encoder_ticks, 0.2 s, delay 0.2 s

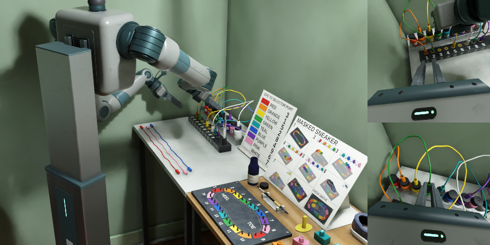R joints 59 -1 -90 55 12 -71 96, 809 -4 934, 71 -25 -66, -33 -94 -1, 12. L joints 14 2 2 96 29 -72 -37, 691 160 938, 60 -42 -69, -57 -82 0, 21. Torso joints 927. Base. Camera -1037 -1377 1813, 69 61 -39, 66 -75 -1
2718,2038,1024,2671,2188,1246,3145,12,2207,2067,2074,3139,2373,1233,1630,21,927,0,0,2048

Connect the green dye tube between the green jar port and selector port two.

2719,2039,1025,2673,2190,1245,3143,24,2207,2067,2074,3139,2373,1234,1629,21,927,0,0,2048
